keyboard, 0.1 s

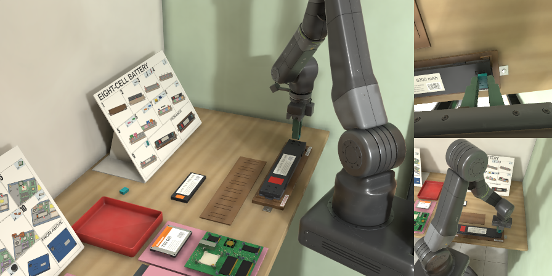R 286 772 1416, 0 100 0, 44 0 90, 15. Base. Camera 842, 0 49 87, 100 1 0

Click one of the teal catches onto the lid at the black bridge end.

> a1 f1 s1 x8
